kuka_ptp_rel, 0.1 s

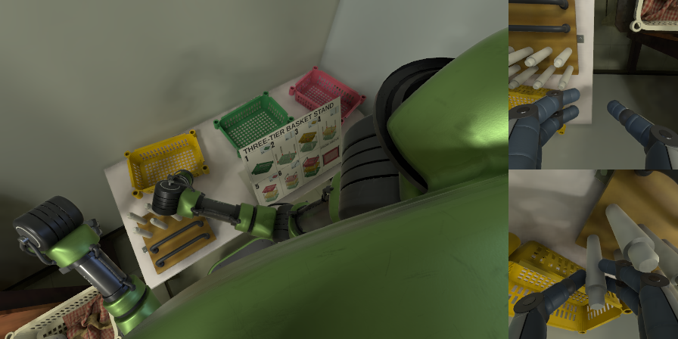R joints -46 3 99 -43 -91 -78, 457 52 112, 26 18 -95, -59 81 -1, 12, tips 0 -14 144, 12 15 145, -12 14 146. L joints 5 -7 139 -41 -107 -115, 404 316 268, 21 1 -98, 7 100 2, 33, tips 0 26 145, 12 -24 147, -12 -24 147. Torso joints 642. Base. Camera 82 -30 905, 35 -22 -91, -52 -85 0

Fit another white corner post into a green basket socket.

R: PTP_REL {A1 0.30, A2 0.11, A3 1.63, A4 0.31, A5 -1.08, A6 -1.33}
R: GRIP(0.0)
L: PTP_REL {A1 -2.22, A2 -0.86, A3 0.00, A4 1.21, A5 1.49, A6 -0.36}
L: GRIP(33.4)
